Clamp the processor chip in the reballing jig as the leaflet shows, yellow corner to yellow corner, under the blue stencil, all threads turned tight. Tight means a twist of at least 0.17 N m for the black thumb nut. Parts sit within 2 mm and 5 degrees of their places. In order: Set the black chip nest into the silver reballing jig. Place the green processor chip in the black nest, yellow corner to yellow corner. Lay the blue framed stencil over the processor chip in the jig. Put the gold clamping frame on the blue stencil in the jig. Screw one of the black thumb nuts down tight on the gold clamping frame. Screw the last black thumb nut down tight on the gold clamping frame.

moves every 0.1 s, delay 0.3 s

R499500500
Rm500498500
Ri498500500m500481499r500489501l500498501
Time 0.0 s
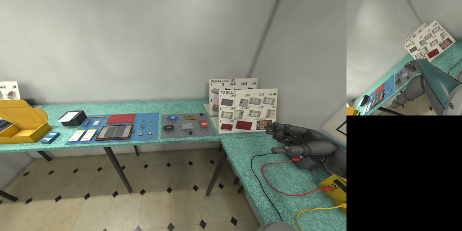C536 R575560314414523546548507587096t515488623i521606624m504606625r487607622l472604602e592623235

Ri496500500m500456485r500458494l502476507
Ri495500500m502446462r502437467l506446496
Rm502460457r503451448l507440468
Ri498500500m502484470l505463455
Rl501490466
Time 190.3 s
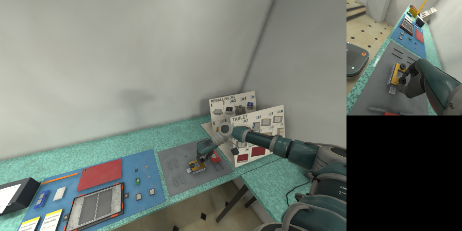C536 R545645351499600499401499486009t515530624i516565625m507545563r490542556l478542551e611571294

R499504499
R499504499e499499502
R499504499
R499499499
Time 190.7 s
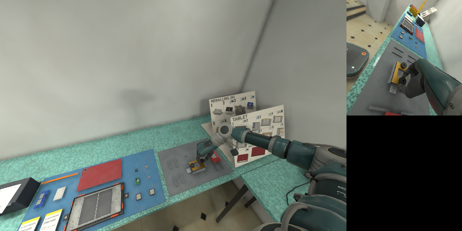C536 R545647351500600499401499486009t515530624i516565625m507545563r490542556l478542551e611572295

hold
hold
hold
hold
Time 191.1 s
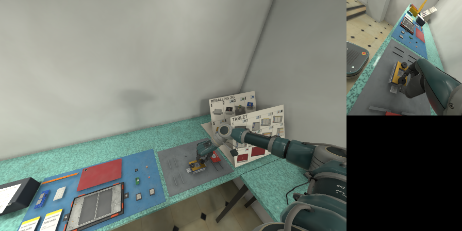C536 R545647351500600500401500486009t516530624i516564625m507545563r490542556l478542551e611571295

hold
R499499499500515499500
R499499499500531499500
R500499498501536500500
R500500499501535500500
R500500499500534499500
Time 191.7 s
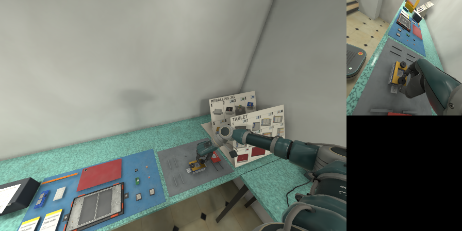C536 R545647351500600499400500500010t516529624i516564625m507545563r490542556l478542551e611570294

R499500499500531499500
R499500499500527500500
R499500499500525500500
R499500499500525500500
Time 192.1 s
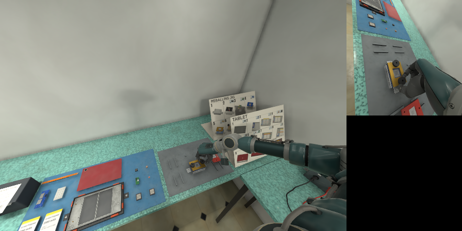C536 R546648351501600500413501549009t515530624i516564625m507545563r490542556l478542551e616563288

R499500499500527500500
R500500499500529499500
R500500499500530499500
R499500500500524500500t503511497i501492498r499501500
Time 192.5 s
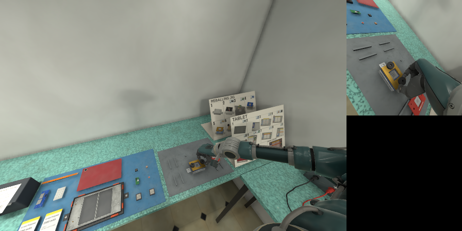C536 R545648351500600500436500577010t515529624i516564625m507545563r490542556l478542551e617561287

R499499500501512500500
R499499500
hold
hold
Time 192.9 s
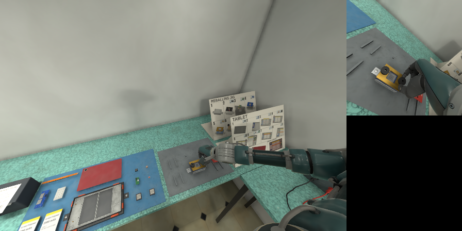C536 R545648351500600500468500595010t515529624i516564625m507545563r490543556l478542551e616563288

R500500497t501506499i500496499
R501500493t499500500i500500501
R502500490499500500500t500499500i500501500
R503500487t500497500
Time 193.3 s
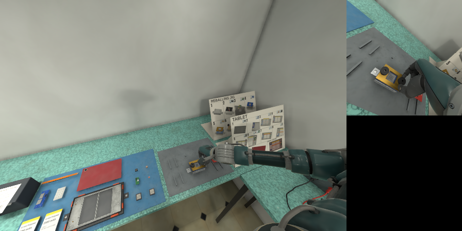C536 R545648351500600500468500595010t515529624i516564625m507545563r489543556l478542551e616563288

R504500485t500496500i500498499
R505501484t500496500i501495499
R508501484t500491501i501498499m500499504r500498503l500499503
R512501485t500486501i501500499m500500506r500499503
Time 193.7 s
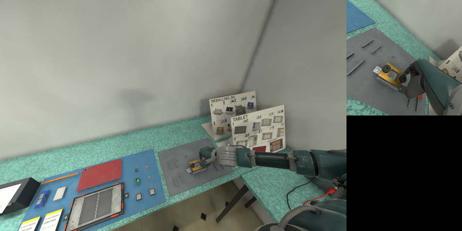C537 R546647348500600500468500595016t515528624i515574626m507545563r489543556l478542551e617561286

R513501485t500482500i501502499m500500506r500498507l501498506
R510501486t500484500i502500500m499500506
R503500486m499499505r500500503l500500503
R498500486r500500502l500500502
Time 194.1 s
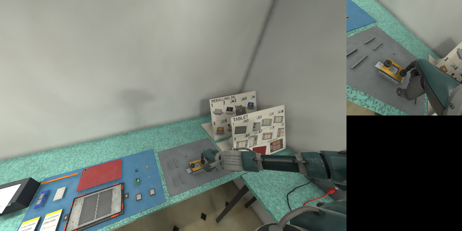C537 R550647343500600501469500595036t515516625i514591625m507544568r490542559l478541553e618556283

R493500487t500499500i503494501m500500502r500500502
R489500489
R485500492i504496501l501500501
R483500496i506498501
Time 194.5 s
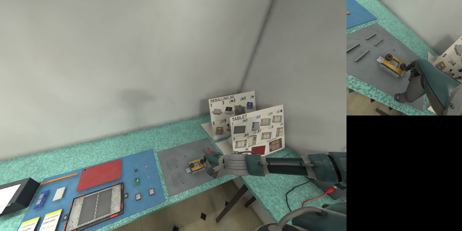C536 R552647339501600500469500595050t515503625i513594624m506543574r490541564l478540558e618553281

R484500502i505503501r500499501
R490500507i502506500
R496500510i501506500
R500500510i500505500
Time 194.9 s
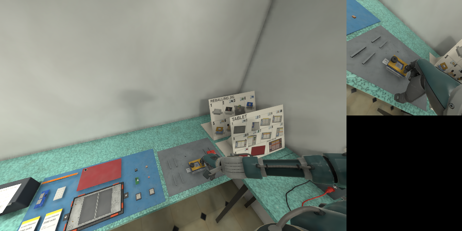C536 R547647337500600500469500595045t515503625i517584626m506544574r490541565l479539559e618555283

R505500510i499506500
R508500508i498506499
R512500505i497504499
R513500500i496500499
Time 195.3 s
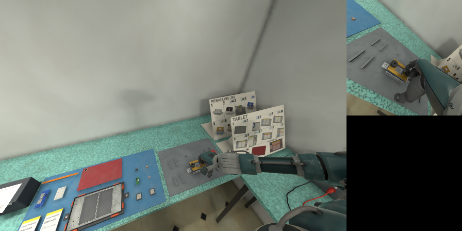C536 R546647341500600499468500595048t515503625i520588626m506544574r490540566l479539559e618558285

R512500495
R508499490i496494500
R504499487i497492501
R499499486i498490501
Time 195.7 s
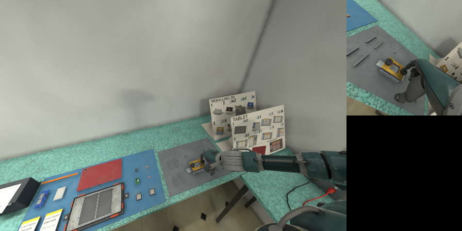C536 R550647343500600500468500595052t515503625i517598624m506544574r490540566l479539559e618556283

R494499487i501489502
R490500488i503490502
R486500492i503493501
R483500495i503496501
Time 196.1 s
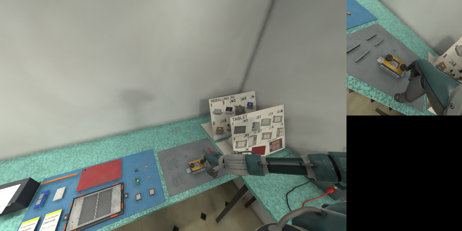C536 R552647339500600500469500595051t515503625i511594624m506544574r490540566l479539559e618553281

R485500502i503502500
R490501506i502505500
R496500509i501508500
R500499511i500511500
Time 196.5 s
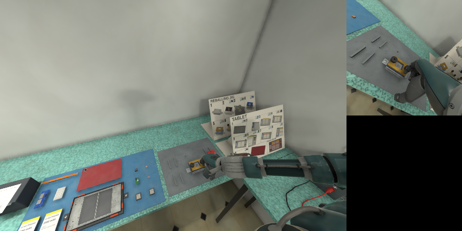C536 R547647338500600500469500595044t515503625i514582626m506544574r490540566l479539559e618555283

R504500512i499513499
R509500510i498513499
R513500506i496512498
R514500501
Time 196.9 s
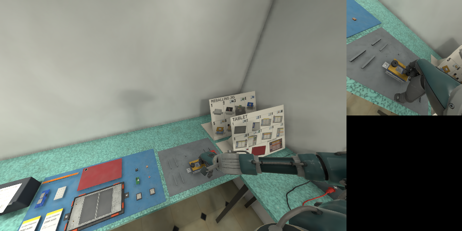C536 R546647341500600499468501595045t515503625i518583626m506544574r490540566l479539559e618558285

R511499495i497499500
R507499491i498497500
R502499488i499495501
R498500488i501493501
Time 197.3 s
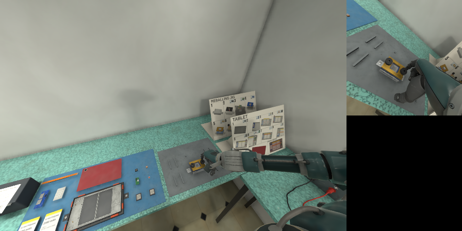C536 R550648343500600500468500595052t515503625i515598624m506544574r490540566l479539559e618556283

R494499488i502491502
R490499489i504489502
R486499491i505490502
R482500495i505492501
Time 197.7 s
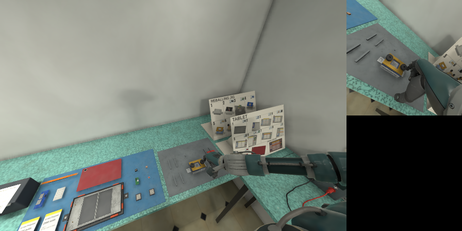C536 R552647339500600500469500595052t515503625i511598624m506544574r490540566l479539559e618553281

R480500499i505495501
R487500507i504502500
R495500511i502505500
R501501511i500506500
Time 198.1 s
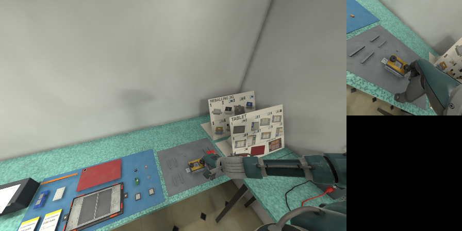C536 R547647337500600500470500595045t515503625i515583626m506544574r490540566l479539559e618555283

R505500509i500506500
R509500507i497506499
R512500505i496506499
R514500501i495502499
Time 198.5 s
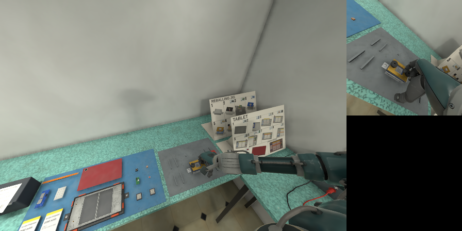C536 R546647341500600499468500595046t515503625i519586626m506544574r490540566l479539559e618558285

R512500495i496497500
R508500490i497494500
R503499487i498493501
R498499486i500492501
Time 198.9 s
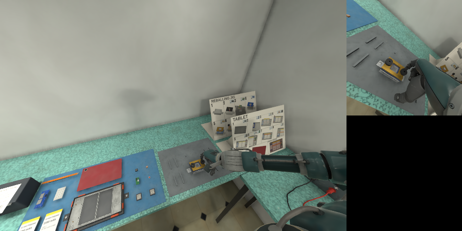C536 R550647343500600500468500595052t515503625i516597624m506544574r490540566l479539559e618556283

R494499487i502492502
R490499489i503492502
R486499492i504494501
R483500496
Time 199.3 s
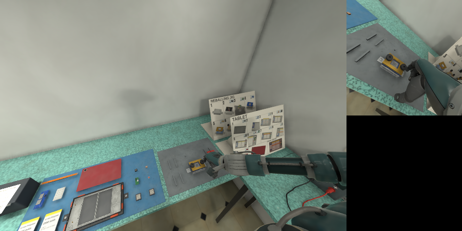C536 R552647339501600500469500595050t515503625i512593624m506544574r490540566l479539559e618553281

R484500502i504502500
R490500507i502505500
R496500510i501508500
R500500511i500509500
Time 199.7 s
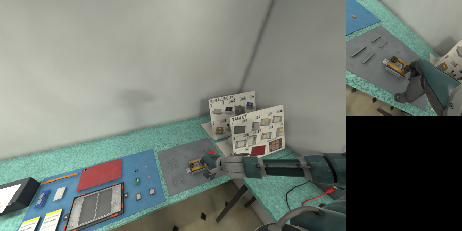C536 R547647338500600500469500595045t515503625i515583626m506544574r490540566l479539559e618555283

R503500515i499510499
R505500518i499509499
R505500513i496506499
Ri497499500
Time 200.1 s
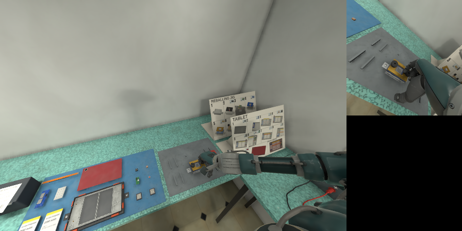C536 R546647341500600499468501595047t515503625i519587626m506544574r490540566l479539559e618558285

Ri498496500
hold
R500499498
R506500493
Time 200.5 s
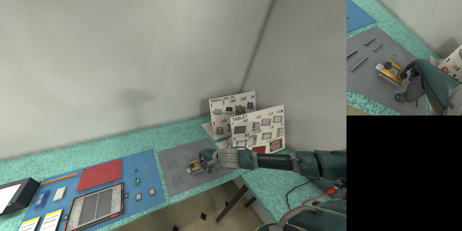C536 R547648346500600499468501595050t515503625i515593625m506544574r490540566l479539559e617559285

R511500488
R511499487
R508500488
R503500487500500500500i501492501
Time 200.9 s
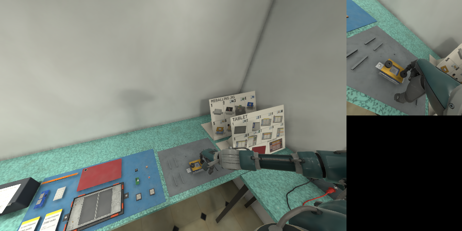C536 R549647344500600500468500595049t515503625i515592625m506544574r490540566l479539559e618558284

R499499486i502490502
R494499487i503489502
R489499489i504490501
R485500493
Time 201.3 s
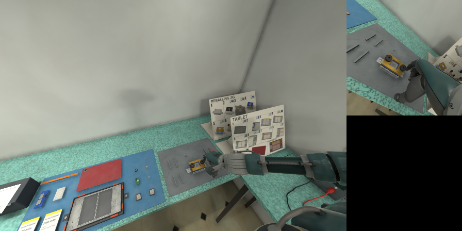C536 R552647340500600500469500595051t515503625i512596624m506544574r490540566l479539559e618553281

R484500497
R488500503i501503500
R492500507i500505500
R496500509i499507500
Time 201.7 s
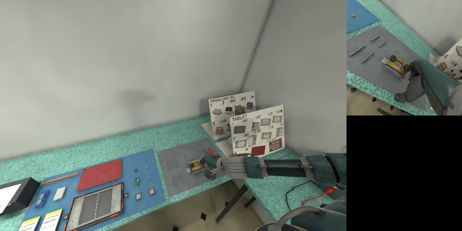C536 R548647337500600500469500595045t515503625i516584626m506544574r490540566l479539559e618554282

R500499511i498510500
R505499511i498511499
R509500510i497511499
R514500506i497509499
